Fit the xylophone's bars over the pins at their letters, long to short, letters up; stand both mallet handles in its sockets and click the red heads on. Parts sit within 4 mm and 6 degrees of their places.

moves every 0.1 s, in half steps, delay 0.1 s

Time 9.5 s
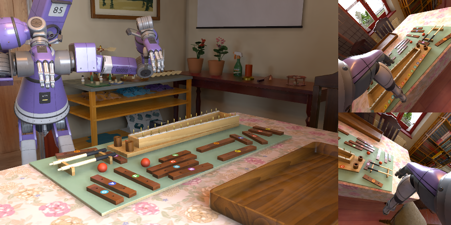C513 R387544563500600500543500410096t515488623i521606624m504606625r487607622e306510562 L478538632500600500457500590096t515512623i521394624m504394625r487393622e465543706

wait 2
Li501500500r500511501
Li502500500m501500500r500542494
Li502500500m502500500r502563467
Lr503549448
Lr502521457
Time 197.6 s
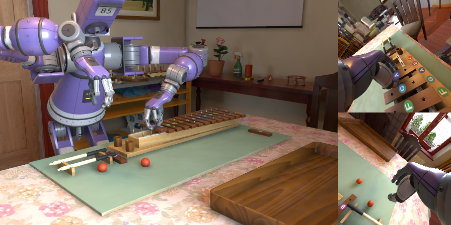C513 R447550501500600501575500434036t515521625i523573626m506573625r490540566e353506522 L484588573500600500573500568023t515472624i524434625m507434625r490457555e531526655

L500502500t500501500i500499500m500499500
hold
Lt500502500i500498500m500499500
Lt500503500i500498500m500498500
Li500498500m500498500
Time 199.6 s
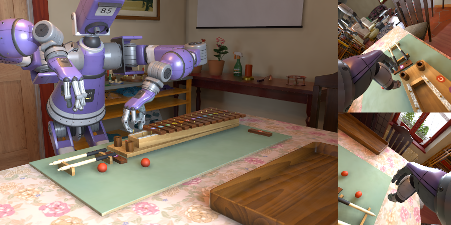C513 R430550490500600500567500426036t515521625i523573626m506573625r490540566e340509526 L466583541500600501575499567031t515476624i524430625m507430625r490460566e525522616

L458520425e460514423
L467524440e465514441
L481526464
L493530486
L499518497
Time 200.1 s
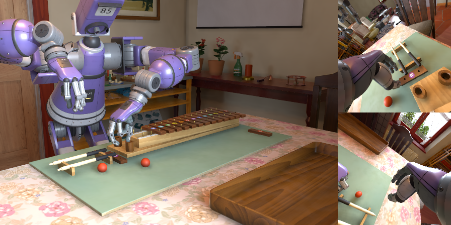C513 R430550490500600500567500426036t515521625i523573626m506573625r490540566e340510526 L458590528500600500574500567031t515476624i524430625m507430625r490460566e517526603

hold
hold
L500500500500502500500
hold
hold
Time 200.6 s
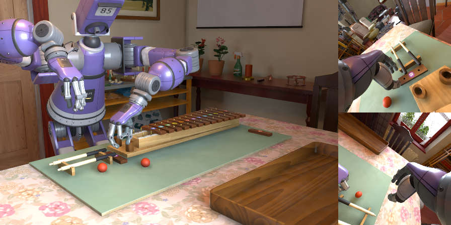C513 R430550490500600500567500426036t515521625i523573626m506573625r490540566e340509526 L458590528500600500575500566031t515476624i524430625m507430625r490460566e517527603

L500520500t500501500m500499500
L501538498500502500500
L501546498
L500538500
L500524500
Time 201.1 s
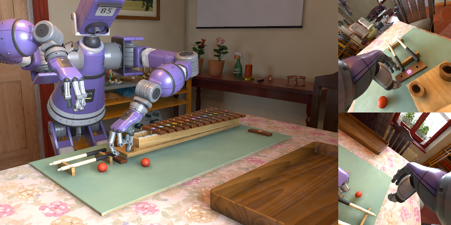C513 R430550490500600500567500426036t515521625i523573626m506573625r490540566e340510526 L458599527500600500576500565033t515477624i524430625m507429625r490460566e516532602

hold
hold
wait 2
L500510500e500498500
L500520500
L500518500500498500500
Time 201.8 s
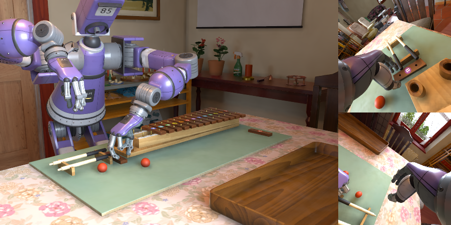C513 R430550490500600500567500426036t515521625i523573626m506573625r490540566e340510526 L458601527500600500576500565033t515477624i524430625m507429625r490460566e516533602

L500516500t500498500i500502500m500503500
L502518501t500495500i500504500m500505500
Lm500505500
Lt500496500i500496501m500505500
Lt500501500m500505500
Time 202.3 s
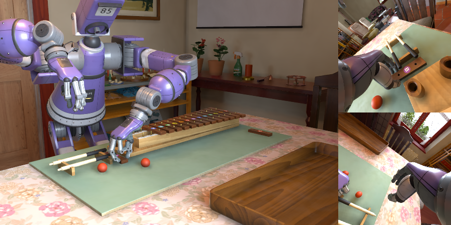C513 R430550490500600500567500426036t515521625i523573626m506573625r490540566e340510526 L458603527499600499575501566024t515474624i524436625m507434625r490460566e516534602

Lt501497499i500499500m499502499
Lt501493499i500502500m499502499r500500499
L501508498t501491498r500500497
L507506490t501490498i499503500m500503499
L516504479i499504499m500504498r500500497
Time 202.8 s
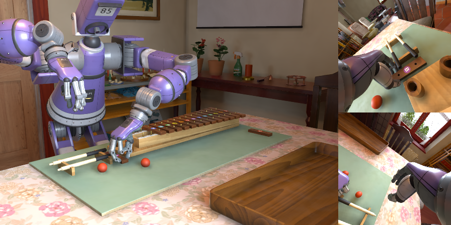C513 R430550491500600500567500426036t515521625i523573626m506573625r490540566e340510526 L459603527500600500575500566023t515474624i524435625m506435625r490460564e515534601

L524502468500500500500t500489497r500500497
L528504461t500487497i499506498m500506498
L529502459t500486496i499507498r500499498
L529502459
L530504458t500484496i499508498m500507498r500499498e478508479
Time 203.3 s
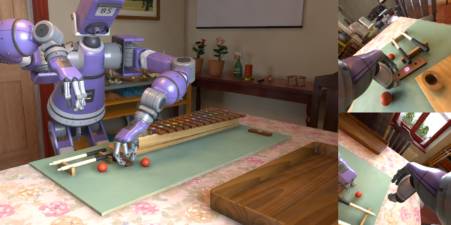C513 R430550491500600500567500426036t515521625i523573626m506573625r490540566e340510526 L465603518500600500575500566022t515473624i524435625m506435625r490459560e512538598

L529504459e478504479
L525504466
L518500476
L512484486
L505468496t500487496i499507498r500499499
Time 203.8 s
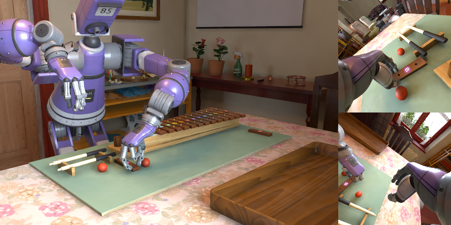C513 R430550490500600500567500426036t515521625i523573626m506573625r490540566e341510526 L471603510500600500575500566020t515471624i524436625m507436625r490458558e508538593

L499460502497510493500t501494498i500502500
L498460503493522488500t502493498
L498464506493528486500t502492498i500501500m499507497r500500501
L498470511492530483500t501491498i500503500m499507498
L497472512492532483500t501494498i499504499m500504499r500501500
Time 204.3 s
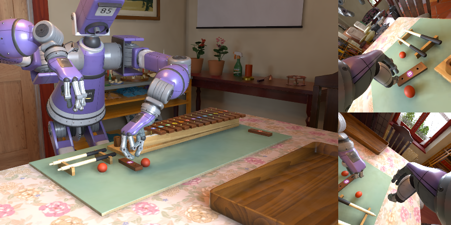C513 R430550490500600500567500426036t515521625i523573626m506573625r490540566e340510526 L471593510508600495585496553002t516459621i523442624m506442623r490457558e509532593

L497474515494530484500t499509504i501497502m500497503r500502508e503474499
L501484510497520491500t499507504i501500502m500500503r500502508
Lt499504503m500502502
L500502500500500500500t500497501i500505500m500505500
Lt500496501i500506500m500506500
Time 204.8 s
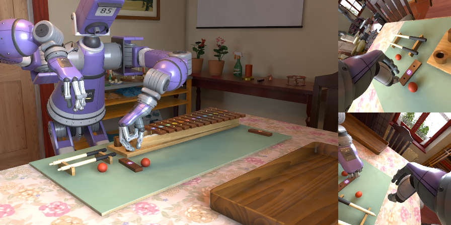C513 R430550490500600500567500426036t515521625i523573626m506573625r490540566e340510526 L471588512516598488592490537004t515463624i524443626m506444626r490460566e509529593

Lt500495500i500506500
R502502501500502500500 L500496500t500504500i500495500m500494500
R507508504500508500500 L500482500500496500500t500511500i500487500m500487500
R512516510500516500500 L503468502500490500500t500516500i500483500m500483500
R521526516500526500500 L512460510502478501500t500515500i500485500m500486500
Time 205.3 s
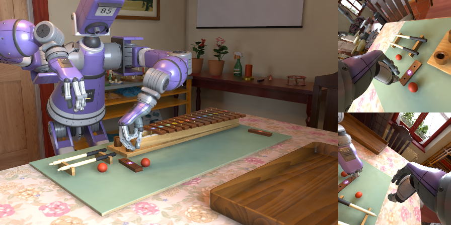C513 R431551491500600500564500423036t515521625i523573626m506573625r490540566e342509525 L471586512516598488591489539013t515467625i524439626m506439626r490460566e510527594

R527534520500534500500 L521462519501470503500
R532538524500536500500 L536476529501464503500
R531538525500538500500 L546492535501462503500e538474551
R530538524500538500500 L550502537501462503500
R531538523500538500500 L548506536502464501500
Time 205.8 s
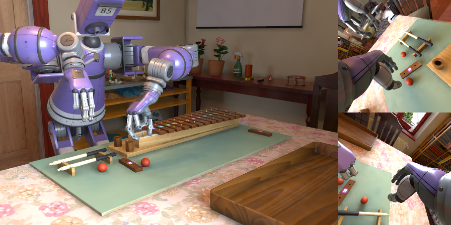C513 R439560497500600501536500407036t515521625i523573626m506573625r490540566e355509521 L480580519517598494575491565036t515479625i524428626m506428626r490460566e519520606

R531538523500538500500e570496488 L548508536502464501500
R531538523500540500500 L550508537501462503500
R531536523500538500500 L547506538501462503500
R531538525500538500500 L547506538501462503500
R530538524500538500500 L548506536501462503500e519490548
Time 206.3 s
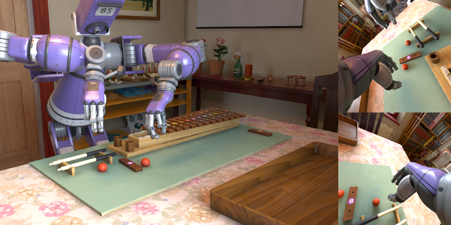C513 R447571503500600501501501400036t515521625i523573626m506573625r490540566e374511518 L493581530516599501549492587036t515479625i524427626m506428626r490460566e526518619

R531538523500538500500 L550508537499462502500e515490546
R531538523499540502500 L549506539500462500500
R531538525499538502500 L549506539502464501500
R531540525500538500500 L550508537501464503500
R531538523500538500500e564524516 L550506537499464502500
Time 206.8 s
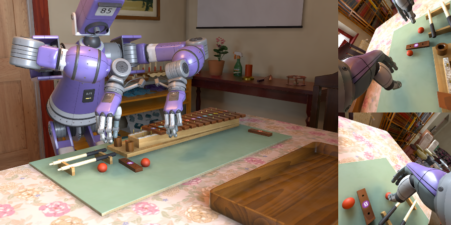C513 R455581510500600500466500406036t515521625i523573626m506573625r490540566e393518520 L506583540513599505516492598036t515479625i524427626m506428626r490460566e529518631

R531538523500538500500e563516520 L549506539499462502500
R530538524500538500500e567512525 L549506539499462502500
R530536524500536500500e562518526 L548506536499464502500
R529538521500536500500e555530526 L548508536500464500500
R522540517500536500500 L550508537500462500500
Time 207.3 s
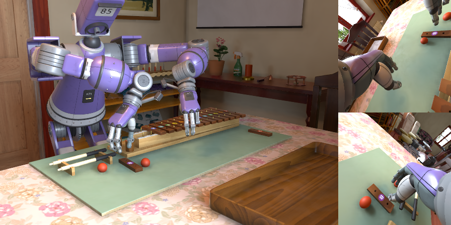C513 R463591516500600500435500424036t515521625i523573626m506573625r490540566e411523527 L519585551509599508481494598036t515479625i524427626m506428626r490460566e531519643

R516538513500530500500 L549508539499462502500
R508532505498522499500 L549506539499462502500e501500532
R503522502498512499500 L549506539499464502500
R500512500 L548506536498464499500
L549508539498462499500
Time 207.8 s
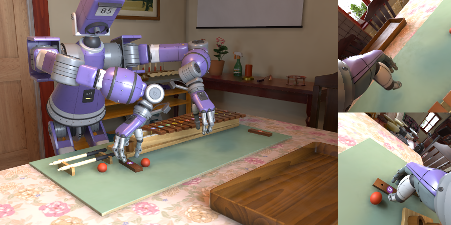C513 R466600518500600500420500440036t515521625i523573626m506573625r490540566e416530530 L532587562504600509448494585036t515479625i524427626m506428626r490460566e531521652

R500500500500500500500 L549506539497462501500
R500500500 L549506539499462502500
L549506539500464500500
L549508539498464499500
L549508539498462499500e498500513
